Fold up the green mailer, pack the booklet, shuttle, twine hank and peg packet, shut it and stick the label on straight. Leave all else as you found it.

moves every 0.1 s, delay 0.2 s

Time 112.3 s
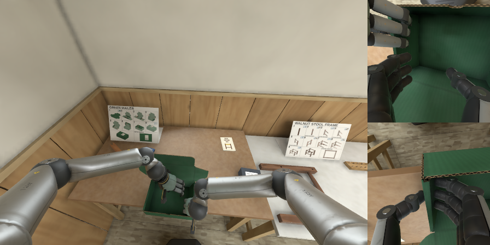C543 R515704302499596527400497509010t500488639i523517643m500515643r477514643e588612295 L493687316539592498408538511060t500540645i523462647m500462647r477463647e399599293 E500543

L531494502499501482500
L531494501499501481500
L530494501500500481500e500511491
L530495501500500482500
L531495501499501482500
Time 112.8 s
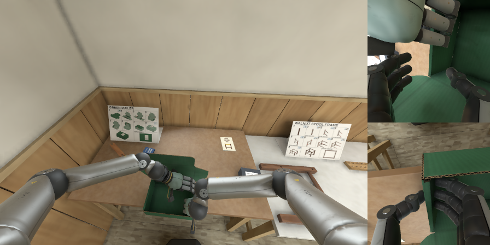C543 R515704301499596527400497509010t500488639i523517643m500516643r477514643e588611294 L509683317567574497427567511060t500540645i523462647m500462647r477463647e398605288 E500543

L531496501499501482500
L529498501499500483500
L522508501500500487500
L514517500500500492500
L507513500500500496500
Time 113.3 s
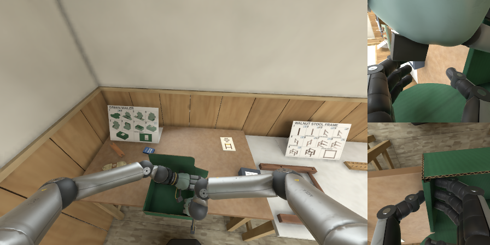C543 R515704301499596527400497509010t500488639i523517643m500516643r477514643e588611294 L524682318586550495450586511060t500540645i523462647m500462647r477463647e404613284 E500543

L503505500
hold
hold
hold
hold
L503501501
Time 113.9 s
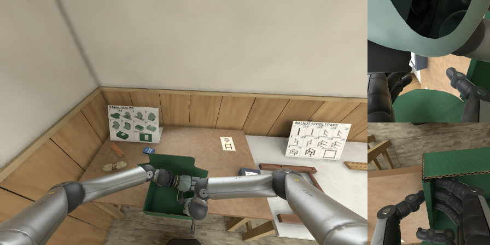C543 R515704301499596527400497509010t500488639i523517643m500516643r477514643e588611294 L525685318588547495453588511060t500540645i523462647m500462647r477463647e406615284 E500543

hold
L503500501
hold
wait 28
L499503501
L495509501
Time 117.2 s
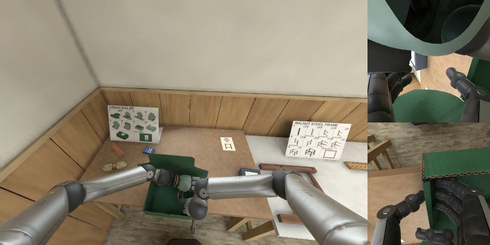C543 R515704301499596527400497509010t500488639i523517643m500516643r477514643e588611294 L526685318588547495453588511060t500540645i523462647m500462647r477463647e406615284 E500543

L492513502
L491513502500501500500
L490515502
L489516503t500507501
L489514503t500513502
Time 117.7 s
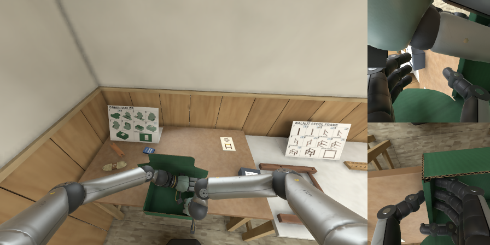C543 R515704302499596527400497509010t500488639i523518643m500516643r477514643e587612295 L522690319588546495455588512049t500530644i523462647m500462647r477463647e406616284 E500543

Lt500519502
L493511502t500524502
L494512501t500528502
L494513501t500531502
Lt500534502
Lt500538501
Lt500541500
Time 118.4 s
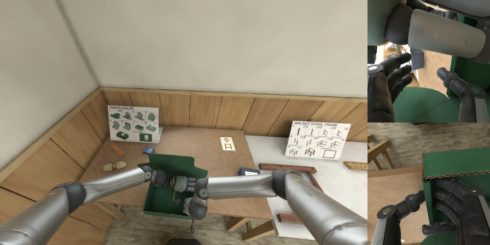C543 R515704302499596527400496509010t500488639i523518643m500516643r477514643e587612295 L521691319589546495455588512043t500523642i523462647m500462647r477463647e406616284 E500543

Lt500544499
Lt500546498
Lt500546497
Lt500546497
Lt500546496
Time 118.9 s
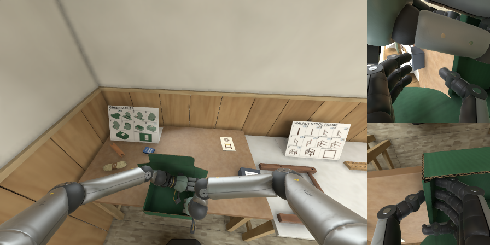C543 R515704302499596527401496509010t500488639i523518643m500516643r477514643e587612296 L521690319589546495455588513048t500528643i523462647m500462647r477463647e406616284 E500543

L492518502t500546496
Lt500547496
hold
hold
hold
L491518502
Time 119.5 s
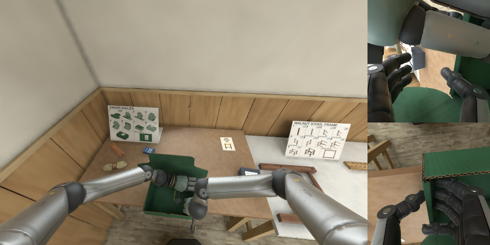C543 R515704303499596527401496509010t500488639i523518643m500516643r477514643e587612296 L521689320589546495455588513051t500531644i523462647m500462647r477463647e406616285 E500543

L491517502t500545495
L491517502
L491517502
L491517502
hold
L491517502
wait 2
R501501502500500500500
hold
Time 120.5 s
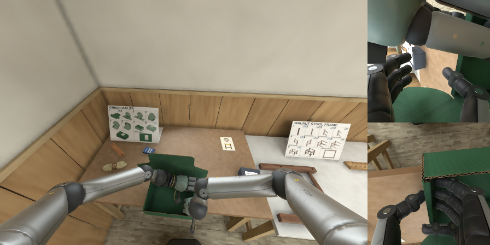C543 R514704302499596527401496509010t500489639i523518643m500516643r477515643e587612296 L522689319589546495455588513053t500534645i523462647m500462647r477463647e406616284 E500543

Rt500520490i500485496m500486496r500488496
hold
R499500501500500500500 Lt500542495
hold
R500501501t500522488i500485495m500486495r500488496
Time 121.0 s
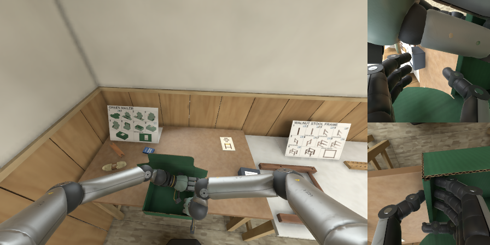C543 R514703302498596527401495509010t500488641i523517645m500515645r477514644e588611295 L521688319588546494455588512053t500534645i523462647m500462647r477463647e405615284 E500543

hold
hold
R499500500500500500500
hold
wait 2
Rt500515493i500491497m500492497r500493497 L490517502
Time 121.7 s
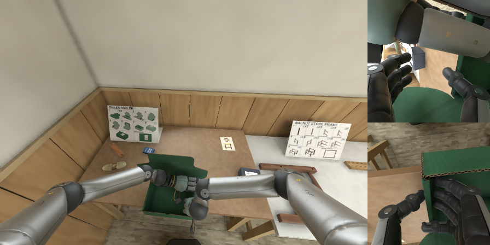C543 R513703301497596527401494509010t500487641i523517645m500515645r477513645e588611294 L521689319588546494454588512053t500534645i523462647m500462647r477463647e405615283 E500543

Rt500503499i500498500m500499500r500499500
Rt500499500i500501500m500501500r500501500 L490516502
hold
R500501501t500501499i500499499m500499499 Lt500541495
hold
Rr500498499
R505510499499500498500t500503499
R516533496498500496500i500497500m500497500
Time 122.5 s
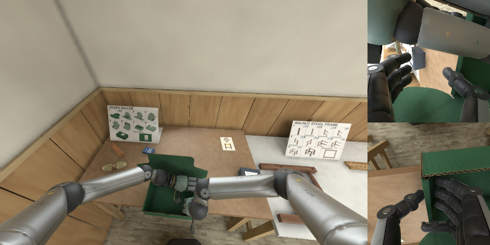C543 R513703301497596527401494509014t500485642i523519646m500517645r477515645e588611294 L521689319589546494455588512054t500534645i523462647m500462647r477463647e405615283 E500543

R523545494498500494500t500496502i500501501m500502501r500503502
R524535495t500498502i500497500m500497500r500498501
Rt500507498i500491498m500489498r500488498
Rt500519492i500485495m500482495r500479494
Rt500527486i500480494m500477493r500473492
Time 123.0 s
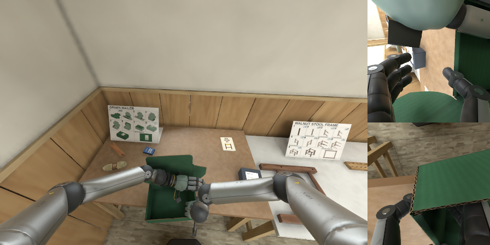C543 R518713300501596526400498509027t500482644i523524647m500526647r477528648e590613293 L522689320589545495455589513054t500534644i523462647m500462647r477463647e406615284 E500543

Rr500474492
Rt500525487i500481494m500478494r500474493 L493516498t500541495
Rt500523488i500482494m500479494r500475493
Rt500522489i500483495r500476493
Rt500521489m500480494
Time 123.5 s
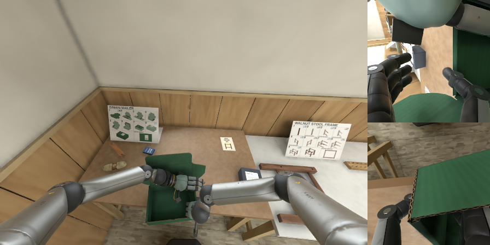C543 R518713300500596526400498508023t500484643i523523646m500525647r477527647e590612293 L521688320589545495455589513054t500534644i523462647m500462647r477463647e406615283 E500543

Rt500521490i500484495m500480495r500477494 Lt500540495
Rt500520490m500481495 L492517498
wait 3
L492518498
L492519498
L492519498t500541496
L492519498t500542496
L492520498
Lt500543496
hold
Lt500544496
hold
hold
Rt500517492i500486496m500482496r500479495
Rt500516493i500487496m500483496r500480495
Rt500515494i500488497m500484497
Rt500514494r500481496
Rt500513494m500485496
Rt500513495
Ri500489497r500482496
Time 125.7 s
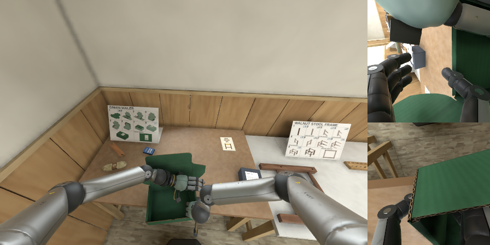C543 R518713300500596527400498509024t500484643i523523646m500525647r477528647e590612293 L521689320589546495455588513052t500532643i523462647m500462647r477463647e406616284 E500543

hold
Rt500512495m500486497
R511508499499500497500t500513495i500488497m500485497r500481496
R511506499499498497500t500514494
R512503500499496497500e501496504
R512502500499496497500
R510500500499496498500
R509498499499496498500
R507497499499496498500
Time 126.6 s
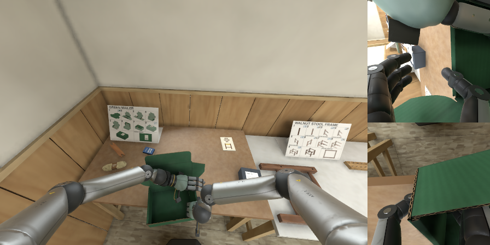C543 R520713300499596526400499503024t500483644i523522647m500525647r477527648e591610294 L521689320589545495455589513051t500532643i523462647m500462647r477463647e406615283 E500543

R505495499500496498500
R505495499500497499500
hold
hold
R504498499500500499500
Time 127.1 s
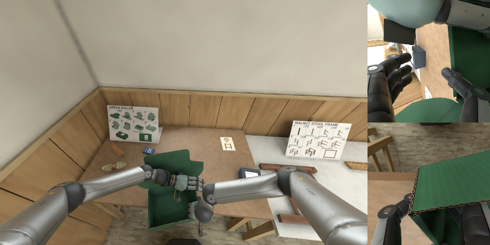C543 R521712300498597526400499496023t500483644i523522647m500524648r477525648e592608295 L521689320589545495456589513051t500532643i523462647m500462647r477463647e406615283 E500543

L490520496
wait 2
R504499499t500518491i500488496m500485495r500482494 L490512496
R506501499500501498500t500526485i500483494m500480493r500477492 L490504496
R507502499t500527485m500479493 L491498497
R507503499499501497500t500526485i500483494m500479493r500476492 L492495497
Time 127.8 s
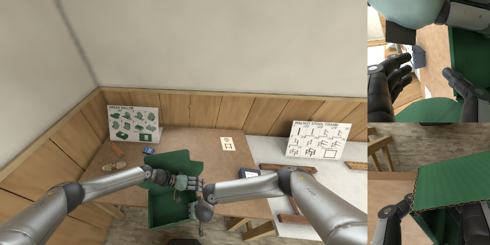C544 R521712300499597526400500495021t500485643i523521646m500523647r477525648e591609294 L521687319589546495455588513057t500537645i523462647m500462647r477463647e404615282 E500543

R505503498499504498500 L495497498498499503500
R504502497500507498500t500520488i500488496 L499500499497498504500t500527495
R502501498500508498500t500517490i500489496m500484494r500477492 L504502500497497504500t500520496
R501501498500508499500t500516491 L506502500498497504500t500514497
R500501499500509500500i500491497 L504503500t500509498
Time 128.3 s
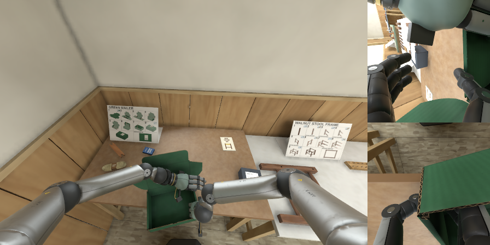C544 R522713299502597525400502502004t500494640i523511644m500516645r477521647e590611293 L523683319588547495453588509076t500556645i523462647m500462647r477463647e404614282 E500543

R500501499499509499500t500517490 Lt500504499
R500501499499509499500 Lt500500499
R500501499500509499500 L499503499t500497500
R500501500500510500500 Lt500495500
R499501500500509500500 Lt500494501
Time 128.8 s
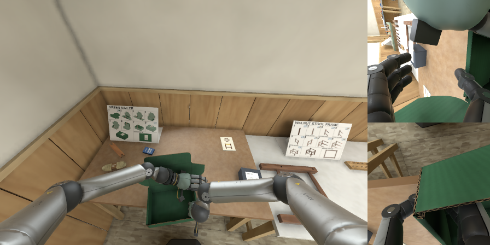C544 R521712299506597524401502515005t500493640i523510644m500515645r477521647e588614290 L524684319587549496451587508074t500554644i523462647m500462647r477463647e405615283 E500543

R500501499500506499500 Lt500494501
Ri500490496m500486495r500481493 Lt500494500
Lt500493500
Lt500494500
Rt500518490i500489495 Lt500495500
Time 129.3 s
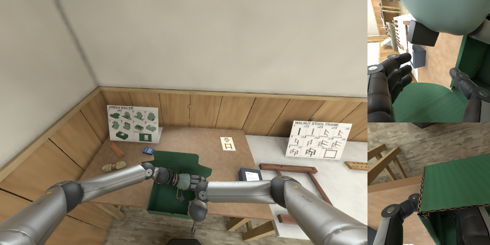C544 R521713299508597524403502523004t500493640i523511644m500514646r477517647e586616289 L524684319587549496451587508064t500544645i523462647m500462647r477463647e405615282 E500543

Lt500497500
L500499498
L500499497
L500499498
hold
hold
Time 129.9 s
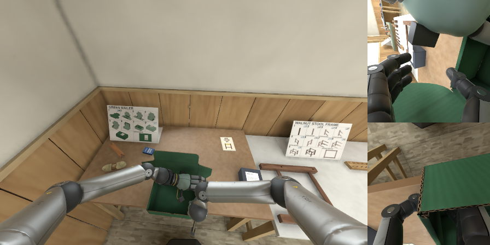C544 R521713299508597524403502523004t500492640i523511644m500514646r477517647e586616289 L524684318587549496451587508060t500540645i523462647m500462647r477463647e404615282 E500543

L505493501501500498500
L510488503502500497500
L508491502502500498500
L503496501
Rt500517490i500488494r500481492
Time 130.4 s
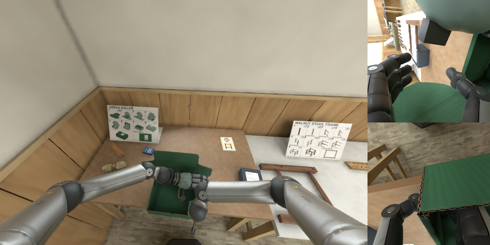C544 R521713299508597524403502523004t500492640i523511644m500514646r477517647e586616289 L527681319588547497453588509060t500540645i523462647m500462647r477463647e405615282 E500543

hold
hold
hold
L499506498500501500500
L497518498500502500500
L496525498500502500500
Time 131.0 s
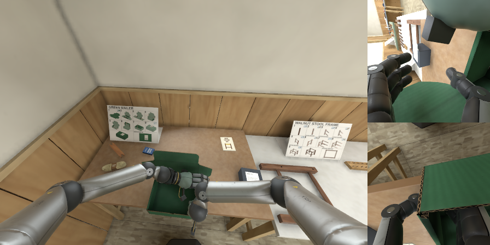C544 R521713299508597524403502523004t500492640i523511644m500514646r477517646e586616289 L526682319588547497454588510060t500540645i523462647m500462647r477463647e405615283 E500543

Rt500517491 L495524499
L496519499
L497515498t500508501
Lt500515503
Lt500521503
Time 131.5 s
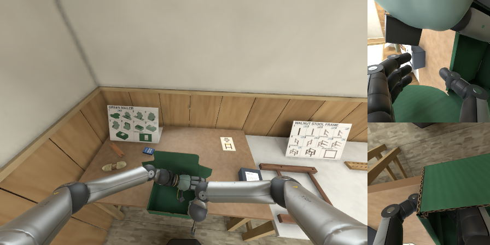C543 R521713300508597524403502524004t500492641i523511644m500514646r477517647e587616289 L525690320588547495454588511045t500525642i523462647m500462647r477463647e409617283 E500543

L500509497t500525504
Lt500528503
Lt500531503
Lt500534502
Lt500536501
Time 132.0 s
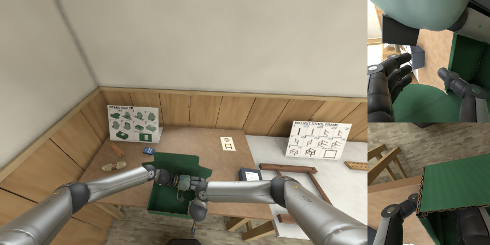C543 R521713300508597524403502524004t500492641i523511644m500514646r477517647e587616289 L525690320588547495454588511045t500525642i523462647m500462647r477463647e409617283 E500543

Rt500516492i500487493 Lt500538501
Lt500540500
Lt500541499
L498513498499500500500t500542498
Lt500544497
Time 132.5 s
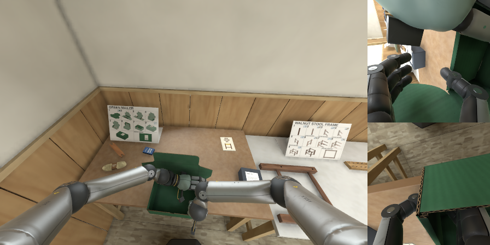C543 R521713300508597524403503524004t500492641i523511644m500514646r477517647e587616290 L525689320588547495454588511050t500530644i523462647m500462647r477463647e409617284 E500543

Lt500545496
L498515498t500545495
Lt500544495
Lt500535498
L499508498t500510502i500504500m500504500r500504500
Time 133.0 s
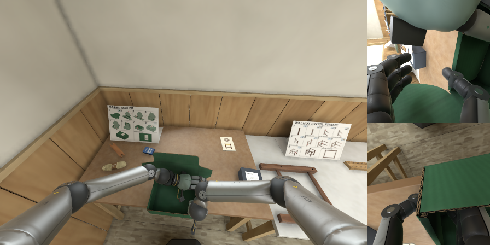C543 R521713300508597524403503524004t500492641i523511644m500514646r477517647e587616290 L525688320588547495454588512053t500533644i523462647m500462647r477463647e409617284 E500543

L501495497t500501501i500502500m500502500r500502500
L493486497499500502500t500489498i500507499m500507499r500507499
R500499499 L480482498501500506500t500478494i500511498m500511498r500511498
R500499505t500515493i500486493 L467485499502500509500t500479494i500511498m500511498r500511498
R499499514e497492508 L460492500502499511500t500509502i500498501m500498501r500498501
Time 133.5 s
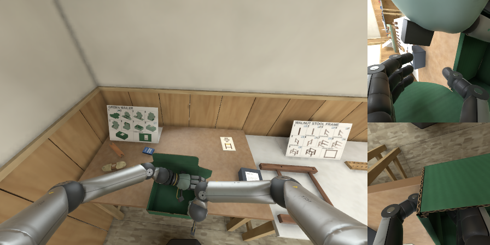C544 R520712299508597523403502523004t500492641i523511644m500514646r477517647e586616288 L521684319586552495449585511039t500526643i523469646m500469646r477469646e403613282 E500543

R499499522501499500500t500517492i500485492m500485494r500479491e496490511 L457496502503499512500
R499500524 L458498503503499512500
R499500523500499500500 L458499502503499512500t500508501
R499499523 L458497503503499513500
R499499517 L458497502503499513500r500499500
